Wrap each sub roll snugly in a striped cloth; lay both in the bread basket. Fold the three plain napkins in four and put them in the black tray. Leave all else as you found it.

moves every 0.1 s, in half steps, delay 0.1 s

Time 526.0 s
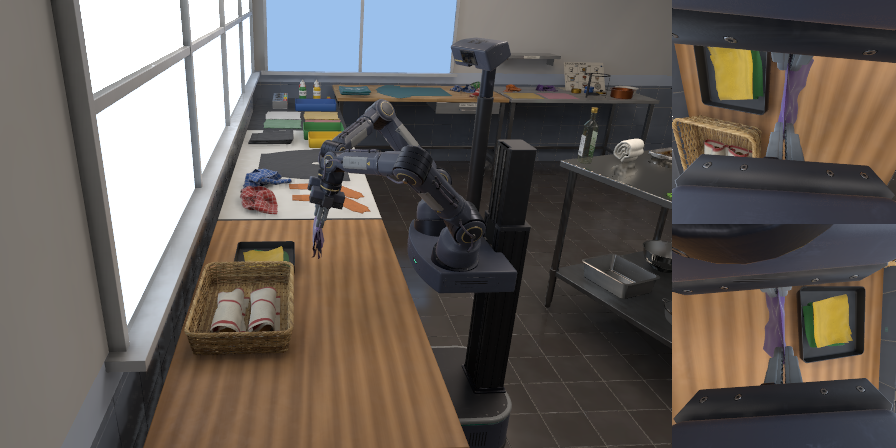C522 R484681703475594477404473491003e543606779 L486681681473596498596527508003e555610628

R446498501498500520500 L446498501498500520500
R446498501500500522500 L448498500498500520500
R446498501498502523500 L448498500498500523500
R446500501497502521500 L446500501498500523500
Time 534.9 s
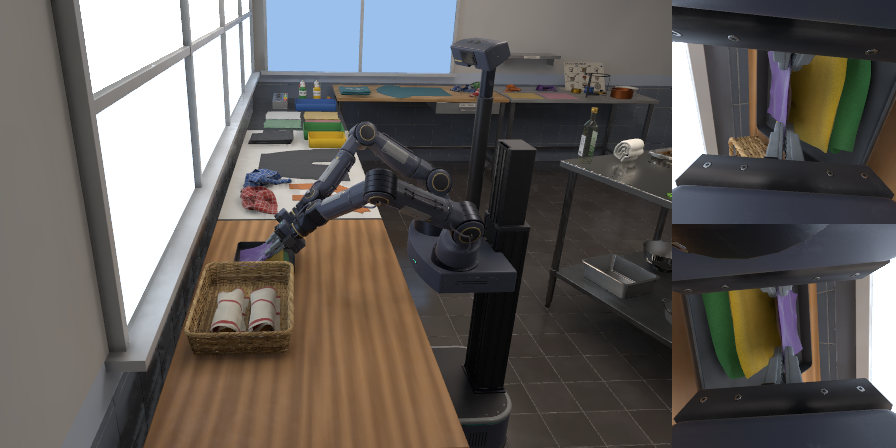C522 R443710704428564472435425495003e528622763 L445710681425566494566575505003e536630637

R517510501502500499500 L515508502
R513506501 L514506503
R509504504499500498500 L510502501
hold
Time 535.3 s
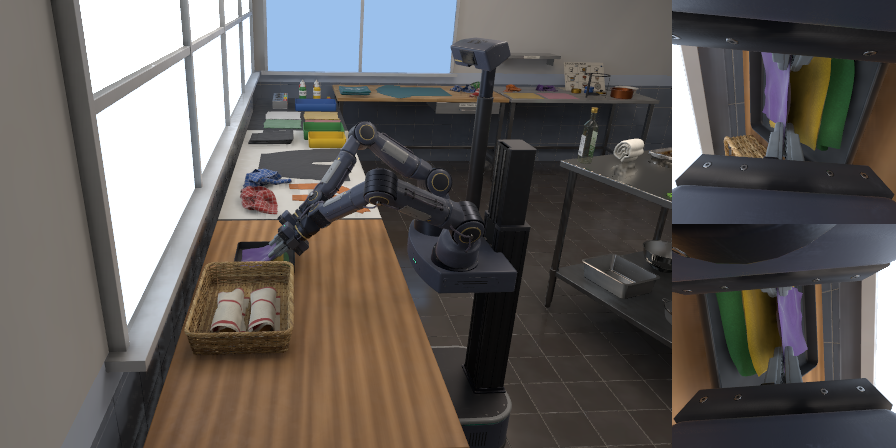C522 R446712704429565473434425494003e528622764 L447712682425566494566575504003e536630637

hold
R502498499
hold
L503500501
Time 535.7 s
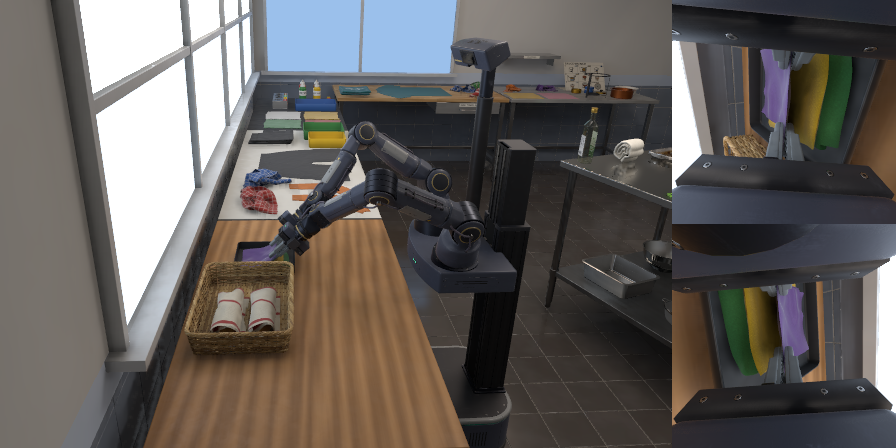C522 R446712704429565473434425495003e528622764 L447712682425566494566575504003e536630637

hold
R503498501 L503498501
R503496501
R503496501500500500510 L501494502502500499510
R503496501
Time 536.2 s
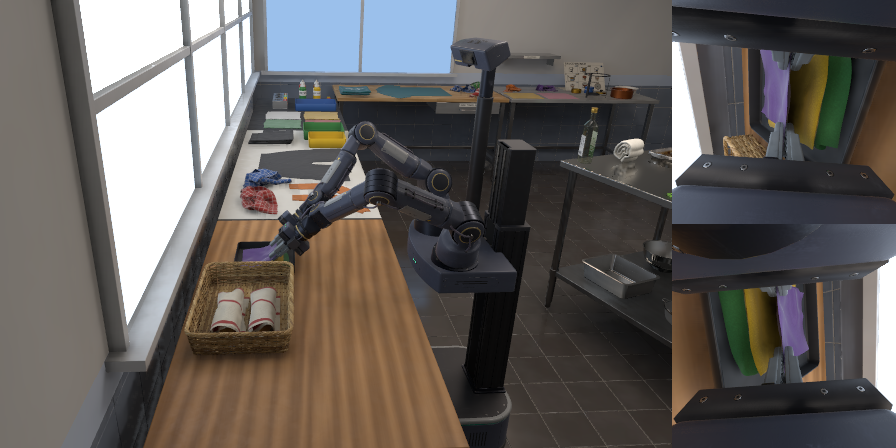C522 R446712704429565473434425495003e528622763 L447712682426567494566575504003e536629637

L502496499
hold
R507494503 L507494500
R513486506 L515484502
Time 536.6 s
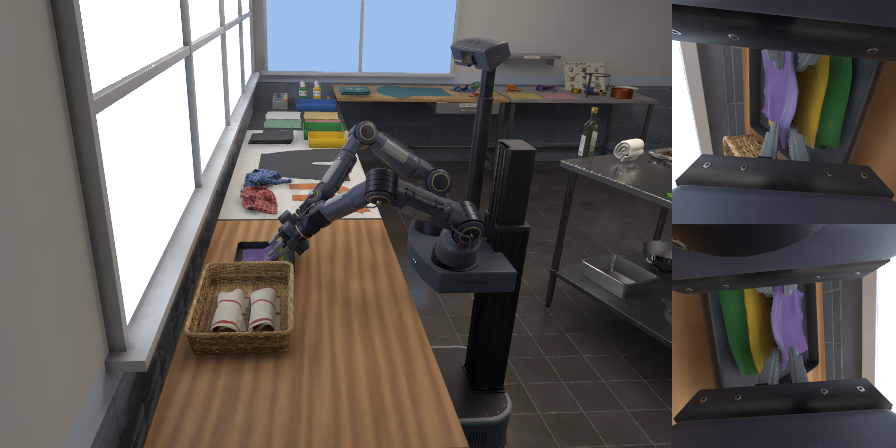C522 R446711704429565473433426495013e528621764 L447712682426567495567574505013e536629637

R520478509 L520476502
R523476509 L523476502
R521476508 L523478502
R523478507 L523478502
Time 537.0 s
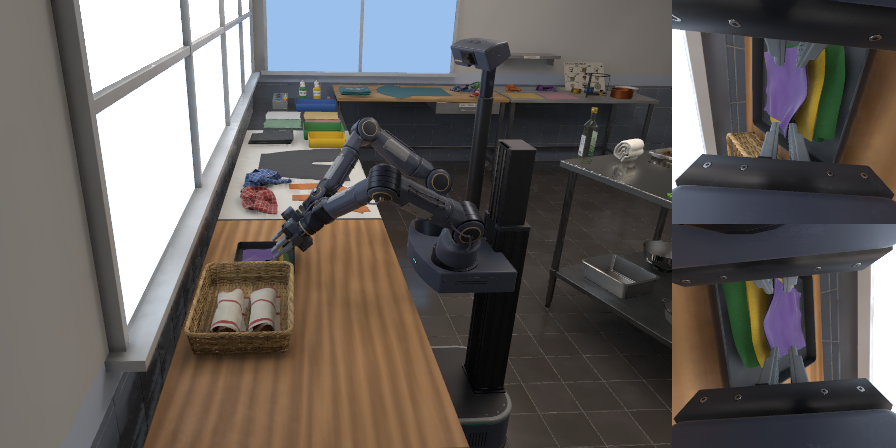C522 R450707706429565473434425495013e532617766 L451707682426567495567574505013e539625636

R523476507501500497504 L522476500500500496504
R519476507501500490500 L521474499499500491500
R516472506502500485509 L517470496500500486509
R515468505502500485500 L517470496501500483500
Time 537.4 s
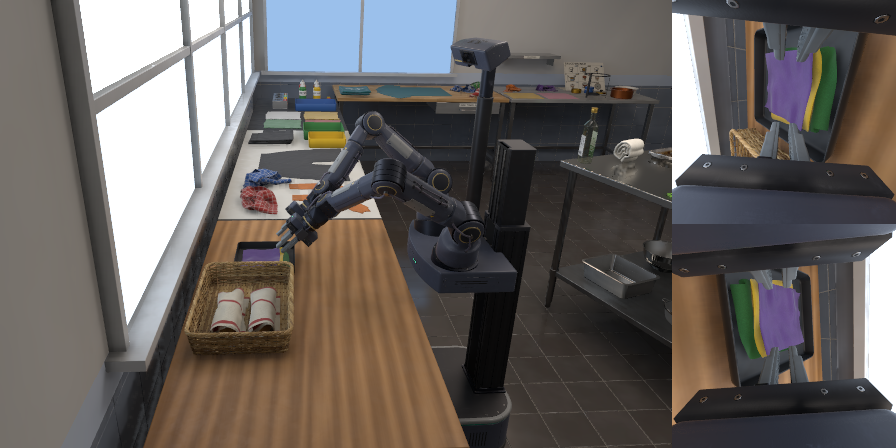C522 R453702707432568473430429494013e537610764 L456702682429570494570571505014e543620635

R518470505500500486509 L517470496501500483505
R519474507501500483500 L518472498501500483500
R519472507501500483505 L518470498502500485504
R519472504501500483500 L519470497502500485500
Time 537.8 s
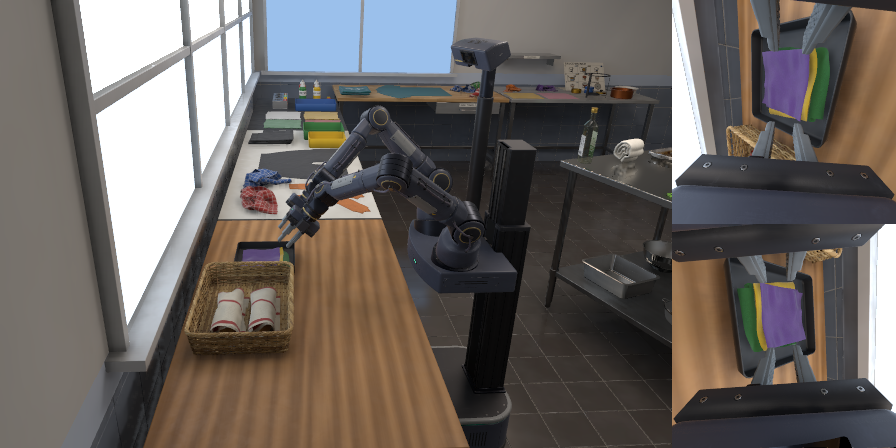C522 R457696708441576474422437494030e539609771 L459696681438579495578562506030e546616634

R517478504501500487500 L515476498501500487500
R508488502500500493500
R503496501
L502500499
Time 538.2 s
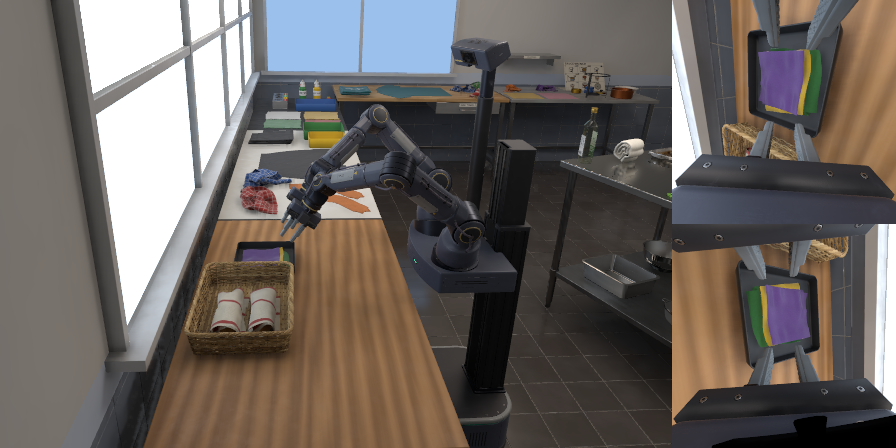C522 R459693709447581474418444494030e539609774 L461693681444583496583556506030e547616633

hold
R507496503502500499503 L508496497499498498504
R514494508500502496500 L514494496501498497500e502502492
R526490514500506493512 L526490493503496493512
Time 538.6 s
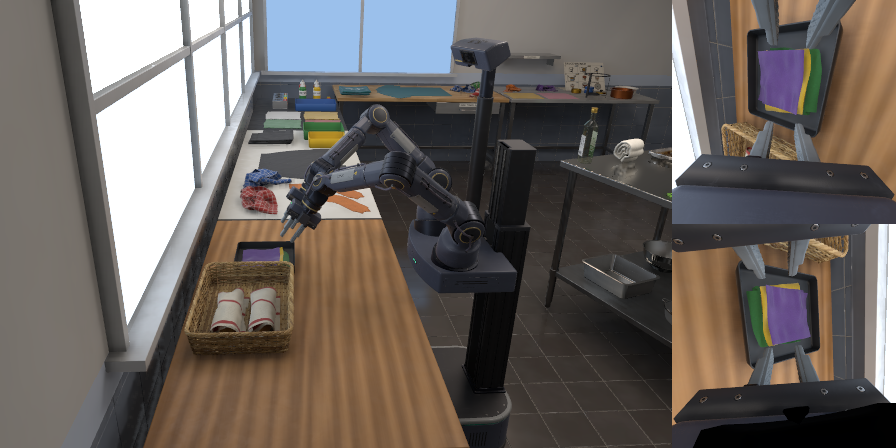C522 R460692709448581475417444493030e540609775 L462692681445583495583555506032e548615632

R536488520501508490500 L539488487505492490500
R547486522502510485522 L550484485506490487511
R553484528502512480500 L558484480506490484500
R557484530502512480511 L561484480505490482511
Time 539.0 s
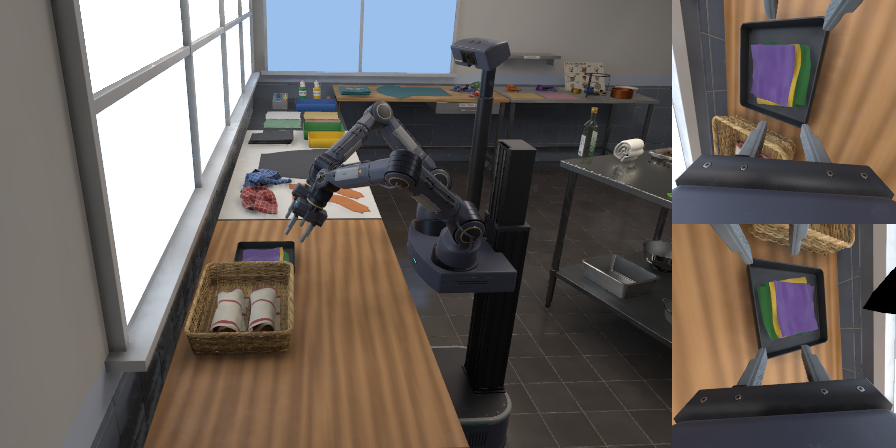C522 R468690713454586478412452499052e544605778 L470690678452588496587548513053e553611629

R561484532502514480500 L563484479507488481500
R559488533502514480509 L564486481508488483508
R559490533502516480500 L564490478506486484500
R558492532503518482506 L564494478505484485506e530486483
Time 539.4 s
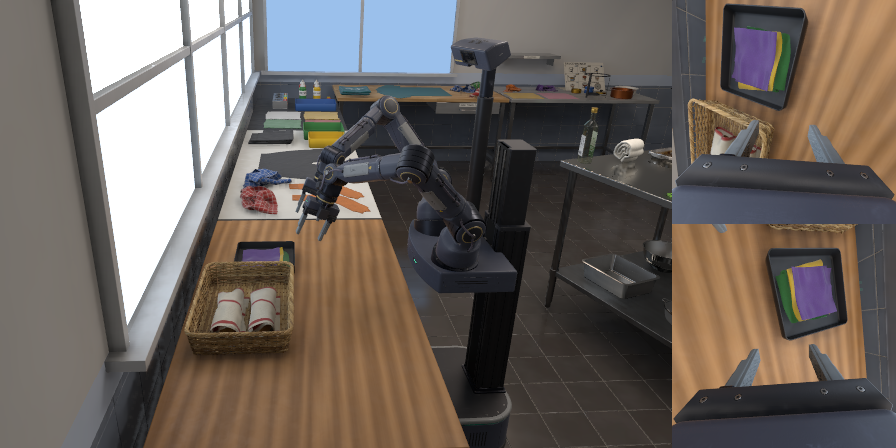C522 R480687721465592483406466508073e551600782 L484687673464593497590536523072e561607625

R558494532502520485500 L563494479505480485500e531488485
R559496533502522485506 L564494478505478485507
R562496534504524483500 L564494478505478485500
R561494532504522483506 L562494477505480485506
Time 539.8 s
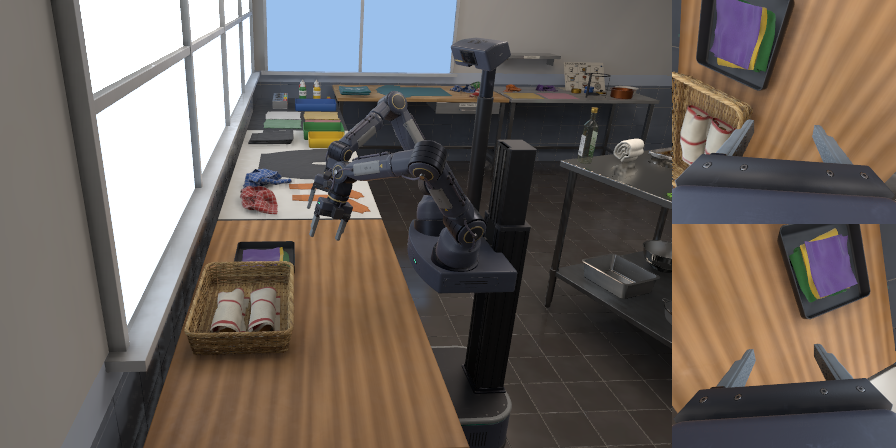C522 R492686728474596490405477522085e559596784 L497686669474597496589525538085e569603623

R560496531502522485500 L563496479505480485500
R559496533502522485506 L564496478505478485506
R560496535504522483500 L566496477505478485500
R561496532504524483507 L564496478505478485506
